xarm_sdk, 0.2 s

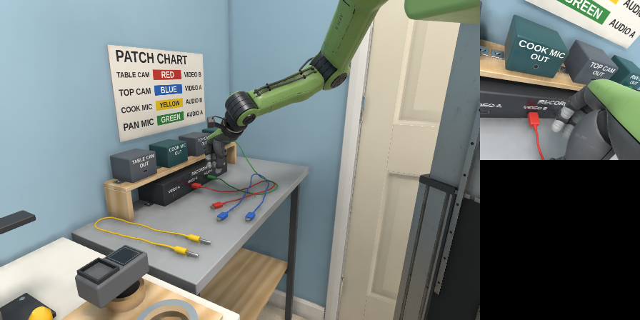R 314 -499 906, 9 -6 -99, 15 -99 7, 33, tips 15 22 125, 24 71 126, 6 71 125, -10 40 66. Base. Camera 492 298 1174, -29 -91 -29, -95 31 -1
arm.set_servo_cartesian([314.3, -499.2, 906.4, 175.9, -4.7, 9.3])
arm.set_gripper_position(296)
arm.move_thumb(15.2, 22.3, 124.5)
arm.move_index(23.5, 70.8, 125.5)
arm.move_middle(6.3, 70.8, 125.2)
arm.move_ring(-9.8, 40.0, 65.9)
base.move(0.0, 0.0, 0.0)

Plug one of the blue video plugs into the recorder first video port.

arm.set_servo_cartesian([309.7, -476.7, 913.2, 176.7, -3.4, 18.2])
arm.set_gripper_position(300)
arm.move_thumb(15.1, 22.5, 124.5)
arm.move_index(23.6, 71.4, 125.6)
arm.move_middle(6.3, 70.7, 125.2)
arm.move_ring(-9.8, 39.7, 65.2)
